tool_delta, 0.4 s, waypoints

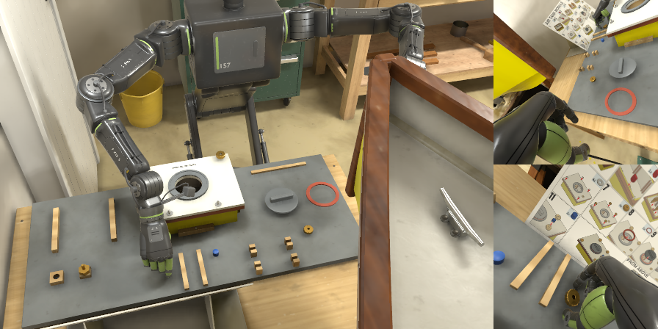R -198 1063 708, 0 100 -1, 25 -1 -97, 23, tips 15 20 124, 15 73 125, 6 44 74, -10 40 66, -21 39 59. L 369 904 999, 0 100 -1, 54 1 84, 22, tips 15 -21 124, 15 -73 125, 7 -43 74, -10 -40 66, -21 -39 60. Base. Camera 1095, 1 70 71, 100 -1 0

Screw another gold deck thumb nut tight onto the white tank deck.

R500500498500500500499t501501501i500500500m500500500r500500500l500500500 L500499500500500500499t500501500i500500500m500500500r500500499l500500500 B500500500
